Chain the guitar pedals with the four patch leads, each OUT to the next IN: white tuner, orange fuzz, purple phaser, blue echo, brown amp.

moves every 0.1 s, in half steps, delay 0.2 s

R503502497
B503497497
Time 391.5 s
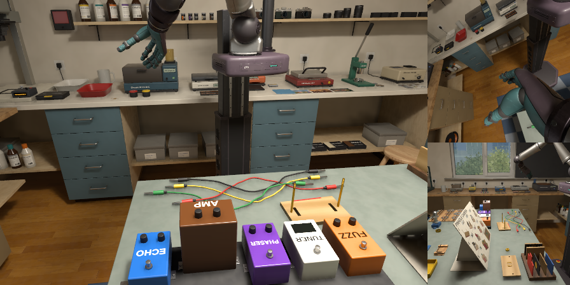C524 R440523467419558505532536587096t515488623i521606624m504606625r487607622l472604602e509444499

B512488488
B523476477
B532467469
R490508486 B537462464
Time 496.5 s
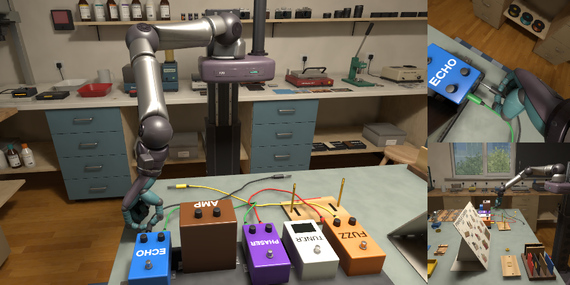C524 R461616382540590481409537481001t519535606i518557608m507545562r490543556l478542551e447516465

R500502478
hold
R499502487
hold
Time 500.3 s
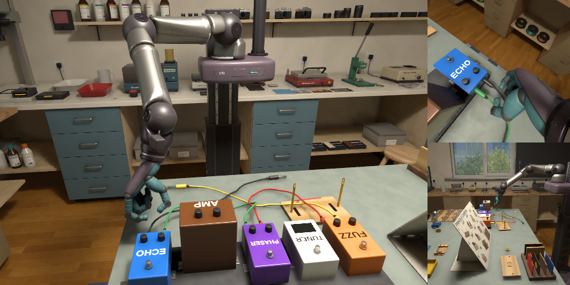C524 R465607383538590479411530467013t518527607i517567608m507544573r490540564l478539558e444508469

R568500560478462514500e452500587
R576504557478462514500
R578506556478462516500
R580506558478462516500
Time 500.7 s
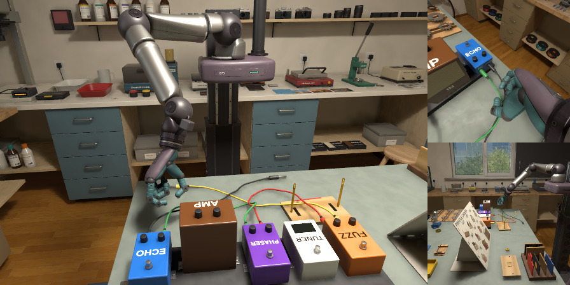C524 R475605395536590475418518445012t517528607i517567608m506544574r490540566l479539559e439506478

R581508559481462517500e469532571
R584508560485462517500e472528564
R586508562488460518500e478524552
R590508564492460516500e483518542
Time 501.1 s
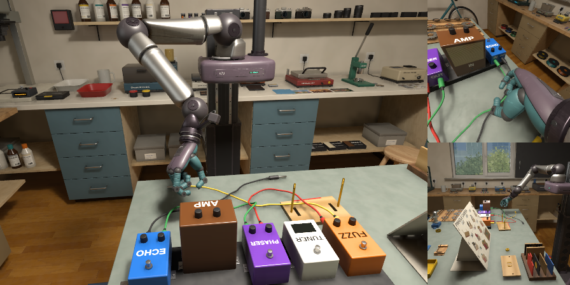C524 R488606405534590472432503427012t517528607i517567608m506544574r490540566l479539559e435512484

R589508567494458516500
R589508567497458514500
R589510567502456514500
R590510566505456511500e499488498
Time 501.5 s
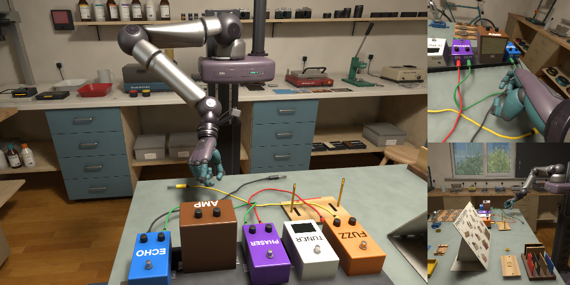C524 R505606418531591474454491412012t517528607i517567608m506544574r490540566l479539559e435517484

R589510567508456510500e505488491
R588510565510456509500e506486484
R586510566513456505500e516484476
R583518563515456505500e516486472
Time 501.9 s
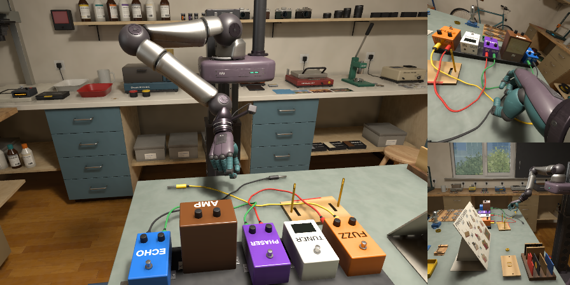C524 R518607429530594483475490404012t517528607i517567608m506544574r490540566l479539559e438516480

R578526558514458503500
R572538552512458502500
R563546547508462499500
R548544536504468498500
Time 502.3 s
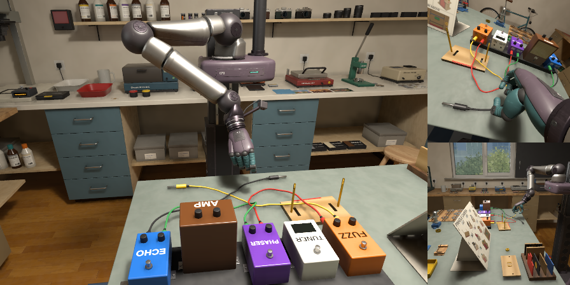C524 R533609440530595497500497400012t517528607i517567608m506544574r490540566l479539559e443514471

R534536525500476500500
R519524514
R509516505
hold
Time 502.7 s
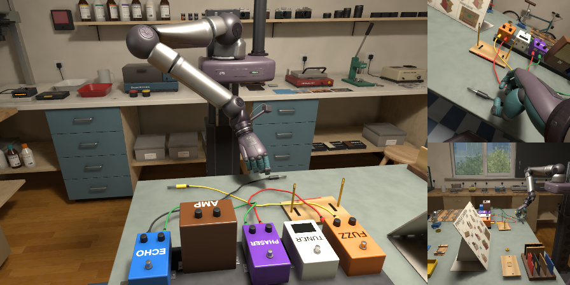C524 R542615448530595506520500402012t517528607i517567608m506544574r490540566l479539559e448517465

hold
hold
hold
hold
R499508498
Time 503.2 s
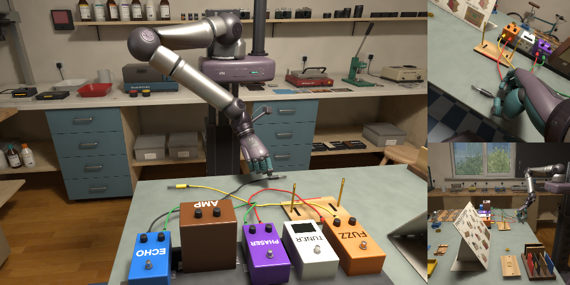C524 R543617449530595506522499402012t517528607i517567608m506544574r490540566l479539559e448519465

hold
R500508500
hold
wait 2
R513516499502504499500e488532522
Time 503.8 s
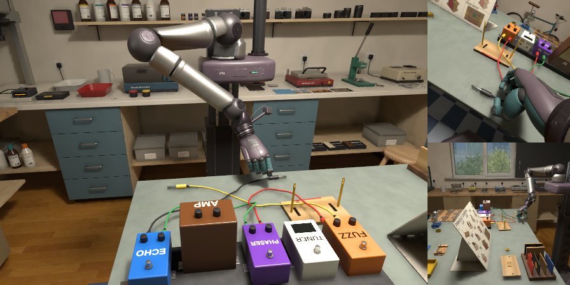C524 R543617449530595506522500402012t517528607i517567608m506544574r490540566l479539559e448519465

R525526503502508499500e497556519
R529538503502510499500
R527542502501510502500
R518542501
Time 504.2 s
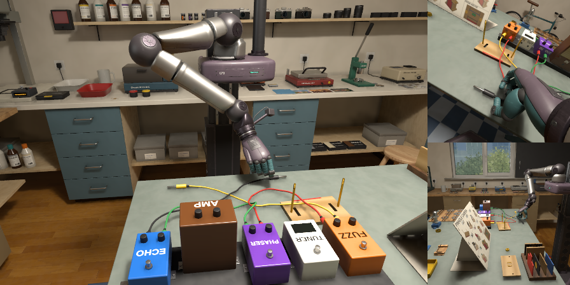C524 R546619450531595506519500402012t517528607i517567608m506544574r490540566l479539559e449523465

R509538501
R502528499
R499516498500500500500
hold
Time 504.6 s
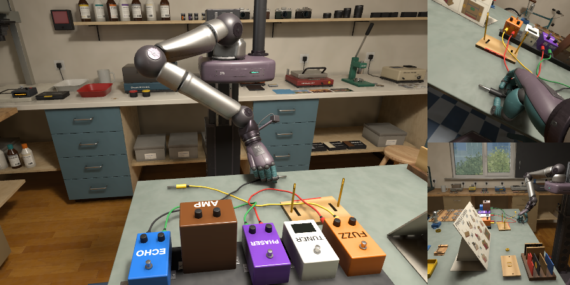C524 R548625450530595505516500401012t517528607i517567608m506544574r490540566l479539559e452531464

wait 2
Rt500505500i501495500
R499504498
Ri501495500
Ri500495500
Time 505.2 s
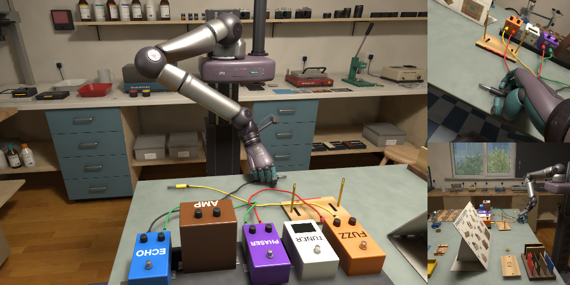C524 R548626450531595505515500401011t518529606i518565608m506544574r490540566l479539559e452532464

Rt500501500i500495500
R500502496t500501500i500495500
R501486497503502501500t501502498i501496498
R498468496503506501500t502513492i503488491m500500497r500501498l500501498e480488519
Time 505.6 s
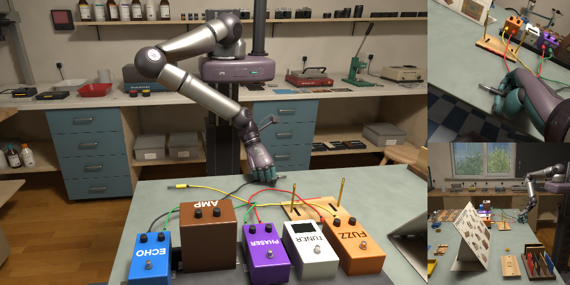C524 R548626450531595505515500401004t518533607i518559608m506544574r490540566l479539559e452532464

R491450489500516500500t503522486i505481485r500500497l500500497e471482525
R481440480497524499500t503523485i504479484m500500497e464482534
R469444467493534499500t503524485i502478485m500500497r500500497l501500498e462496544
R461454458490538496500t503523486m500500497r500500497l501501498
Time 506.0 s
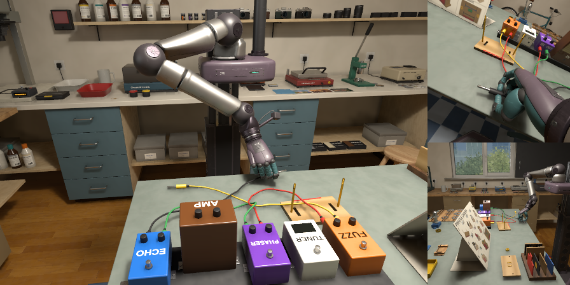C524 R548621450531595504512501401001t518534605i521557606m507544572r490540564l479539558e451529464

R456468451489542494500i505478485m500500497r500500497l501501498
R454476446487542490500m500500497r500500497l500500498
R450486443489544489500
R448494442490544487500i505478483m500500497r500501497l500500498e465534571
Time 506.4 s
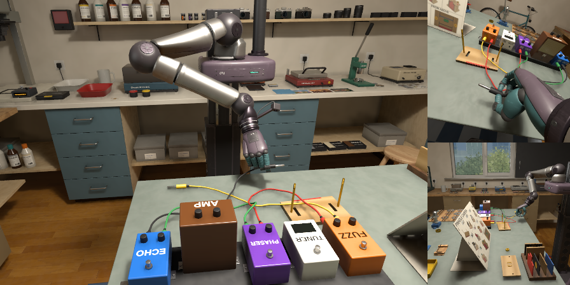C524 R542611443533594493491496401000t518535605i519557607m507544568r491540561l479540555e446529470

R447502440494542485500e465532573
R447508440495542483500
R445510436499542483500m500501498r499501499l500501499
R446510438503542481500
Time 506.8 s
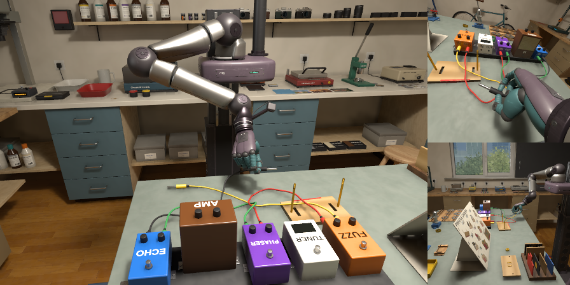C524 R534608433537591479465492407000t518535605i519557607m507544565r491541558l479540553e442534478

R443508437508542482500
R444508439510540483500r500501499l500501499e482506544
R447508440515540483500e484502535
R449510441517538484500e487500527
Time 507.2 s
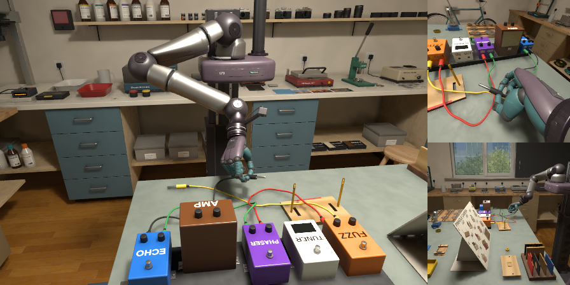C524 R525609423540586470443498418001t518535605i519557607m507545563r490541557l479541552e441538483

R449510441521538487500e490496517
R450508443523538488500
R453506444526538489500
R454506446526536489500
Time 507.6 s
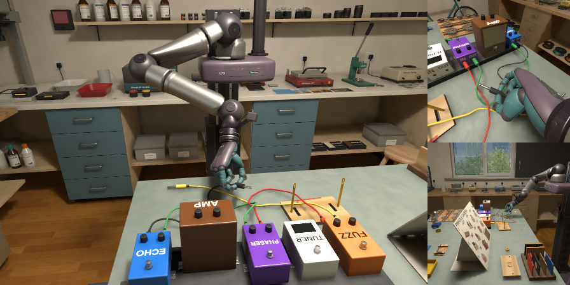C524 R514610412541586469424513436001t518535605i519557607m507545563r490542556l478542551e441539483

R455506445527536491500
R455506445527536491500
R456510442527536493500e504490488
R456514440527534493500e505492487
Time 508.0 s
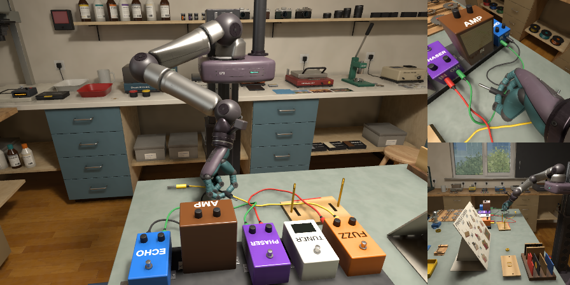C524 R507611405541587472415525454001t518535605i519557607m507545563r490542556l478542551e443538479

R457522438524532494500e508500488
R459528439517530495500
R467530447509524496500
R473528457505518496500e493488503
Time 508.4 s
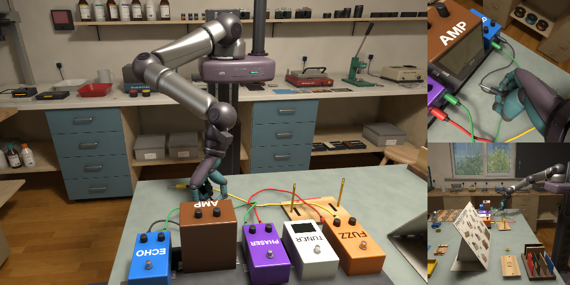C524 R500612396539589478409535477001t518535605i519557607m507545563r490542556l478542551e448538472

R483520470e483474507
R492512480500506500500e479470511
Re475474517
hold
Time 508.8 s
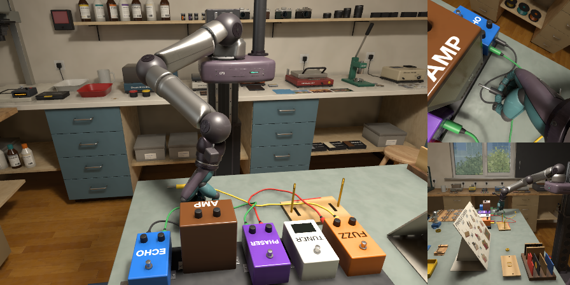C524 R495616388539589477408538490001t518535605i519557607m507545563r490542556l478542551e452537467

hold
hold
hold
hold
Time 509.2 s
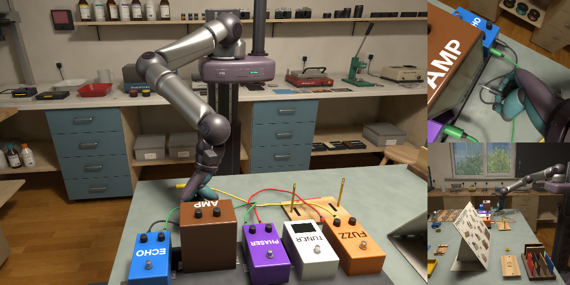C524 R494617388538589477408537491001t518535605i519557607m507545563r490542556l478542551e452537466

R501502493
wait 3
R500504494
R500502489502498499500
R500502485
R501502482500496500500
R503502481500496500500
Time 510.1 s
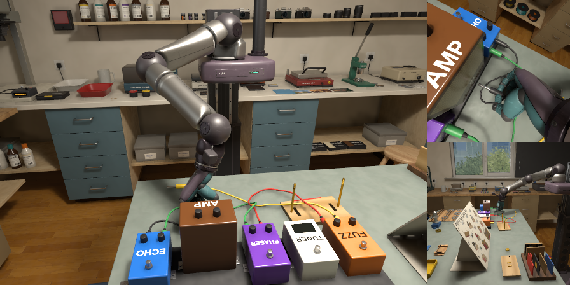C524 R495616387538589477408537491001t518535605i519557607m507545563r490542556l478542551e452536466

R503502481
R501502482
R500504480
R502504480
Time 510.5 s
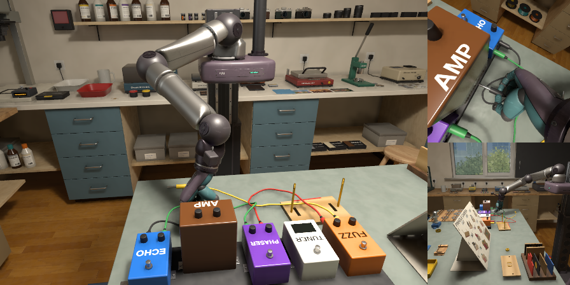C524 R495616385539589478408538489001t518535605i519557607m507545563r490542556l478542551e453536464

R503504481
R503504481
hold
hold
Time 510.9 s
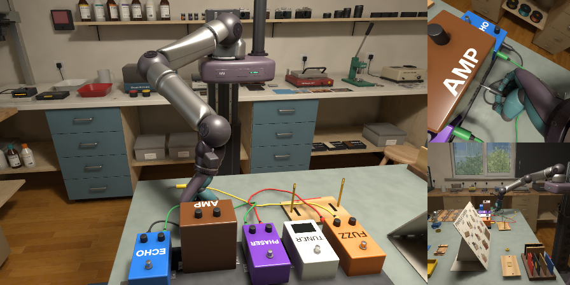C524 R495616383539589478408538489001t518535605i519557607m507545563r490542556l478542551e454536463

hold
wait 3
R503502486
R503502477
R505502470
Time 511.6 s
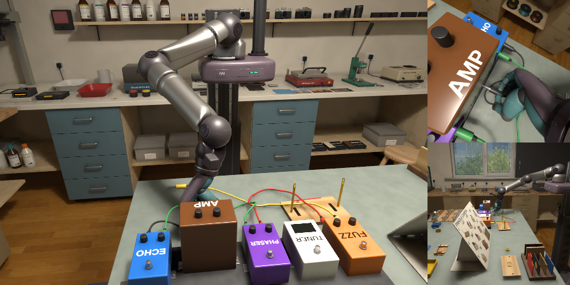C524 R495616382539589478408538489001t518535605i519557607m507545563r490542556l478542551e455536462

R506502467
R505502465
R505502465
R505502461
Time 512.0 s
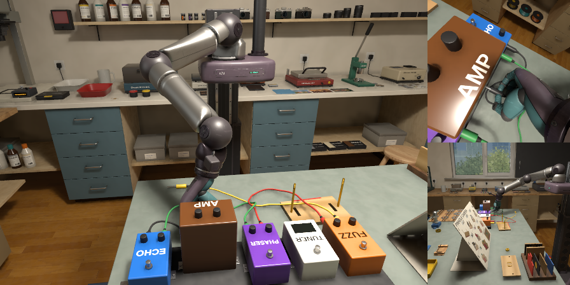C524 R495616379539589478408538489000t518535605i519557607m507545563r490542556l478542551e457536461

R505502461
hold
R504500474
hold
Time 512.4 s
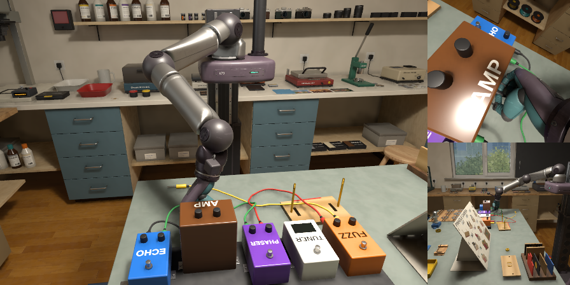C524 R496616376539590478408538490000t517536605i519557607m507545563r490542556l478542551e459536458

hold
hold
R502502484e466490527
R501502491e460492534
R499502498
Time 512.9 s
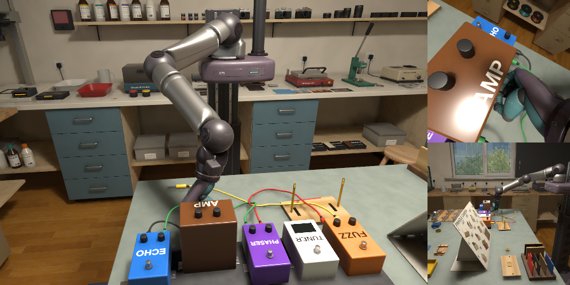C524 R496616376539589478408538490000t515536605i518557607m507545563r490542556l478542551e460536458

R499504503
hold
R500504500
hold
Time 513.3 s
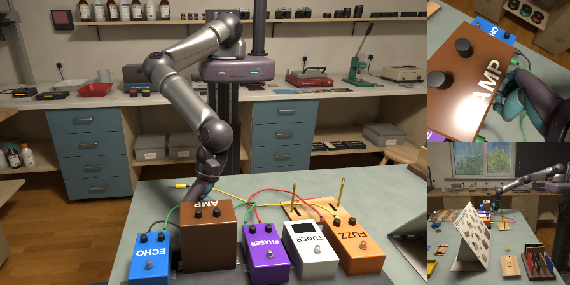C524 R496616376539589478408538489000t517536605i519557607m507545563r490542556l478542551e459536459

hold
R501502491
R503502486
R504502479
R505500476
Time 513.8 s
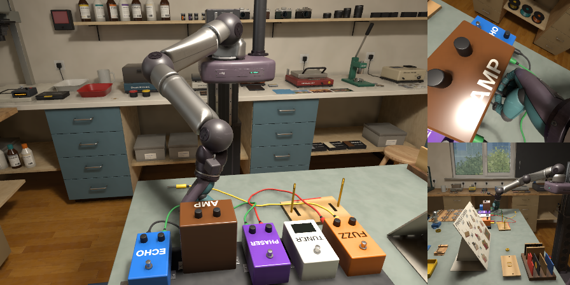C524 R496616376539589478408538489000t518535605i519557607m507545563r490542556l478542551e458536459

R505500476
hold
hold
hold
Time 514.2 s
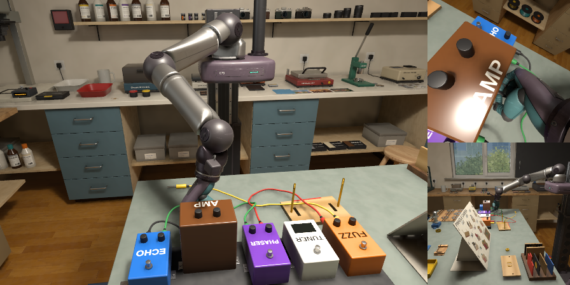C524 R496616376539590478408538490000t516536605i518557608m507545563r490542556l478542551e460536458

R504500483t503512494i503487493
R503500486t501500500i500499500
R502502488t500498500i500502500
R501500493t501495501i500503500
R498486496t500492500i499507499m500499503r500499502l500499501
R496468500500502500500t501493502i499507499m500499506r500497503l500499503
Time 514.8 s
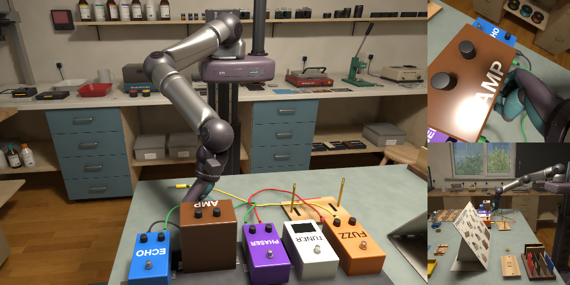C524 R496616375539589478408538489002t515535605i518560609m507545563r490542556l478542551e460536458

R493458514497512503500t501497500r500499506l500499503
R491460530492522508500i500501500m500500506l501498505e442474548
R492470542487530510500t501501500m500500506r500499503l500500503e442482552
R494482548482536510500r500500502l500500503
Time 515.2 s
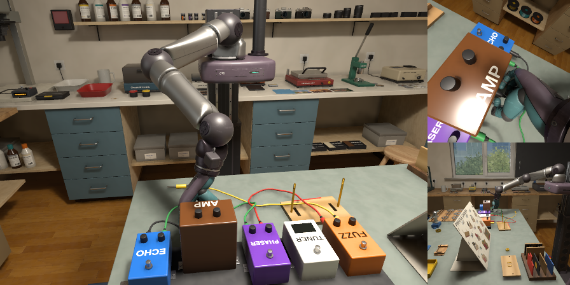C524 R495611376538589476408537491013t516527606i517567607m507544568r490540559l478541554e458533459

R494490552480540508500r500500502l500500502
R494496554480540508500r500500502
R493498557479542507500r500500502
R493498557481542506500r500500502l501500501
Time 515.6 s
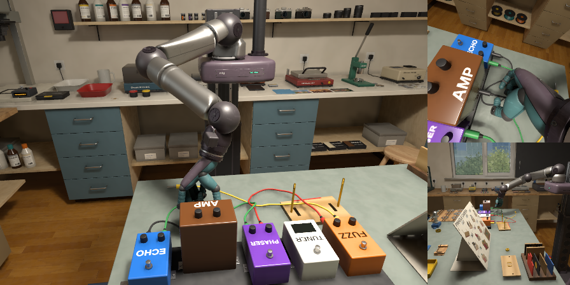C524 R494606384527588462405532506012t517528606i517567608m507544574r490540563l478540558e453533464

R492500558484544504500e468516548
R490504558488544503500e472524548
R488508559494546500500e472524548
R486508560496546500500e475508539
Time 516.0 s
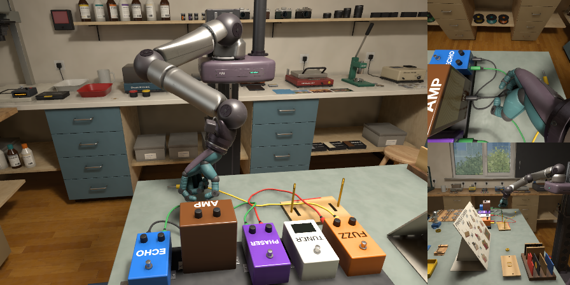C524 R492605394513584447408530525012t517528606i517567608m507544574r490540566l479540559e450535468

R487508562502546499500e474494530
R484510561504546498500e474492530
R486510560507546497500l500499501e475490528
R485510558511546495500e476484525
